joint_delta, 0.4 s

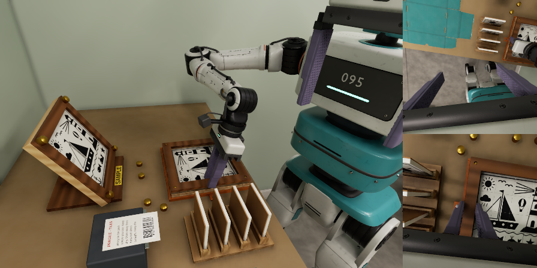R joints 80 43 -90 127 66 -91 101, 397 -160 905, 23 -7 -97, -30 -95 0, 27. L joints 144 28 -104 95 138 -98 65, 358 105 1237, 0 0 -100, 0 -100 0, 128. Torso joints 387. Base. Camera 708 260 1391, -46 -71 -53, -85 52 5

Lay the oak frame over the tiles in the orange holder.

R496496496496494499501473 B500500500
